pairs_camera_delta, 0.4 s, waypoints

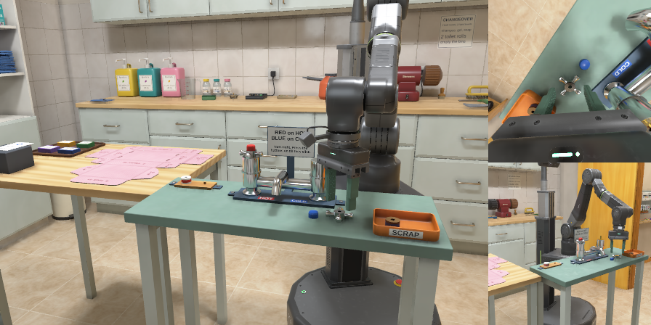R 208 81 844, 3 96 27, -46 -23 86, 55. Camera 1175, -3 -96 -27

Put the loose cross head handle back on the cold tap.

position x=+0 y=+21 z=+6 rotation rx=+0.1 ry=+0.0 rz=+0.0
